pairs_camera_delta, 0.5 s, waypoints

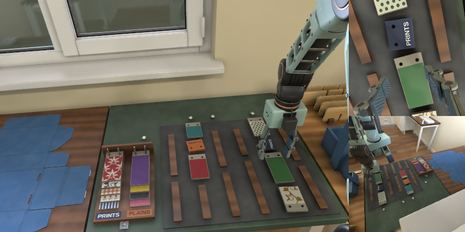R 311 110 871, 4 79 62, 100 -7 2, 68. Camera 703, -5 -78 -62

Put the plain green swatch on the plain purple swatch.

position x=+11 y=+4 z=+4 rotation rx=-0.1 ry=+0.4 rz=+0.1
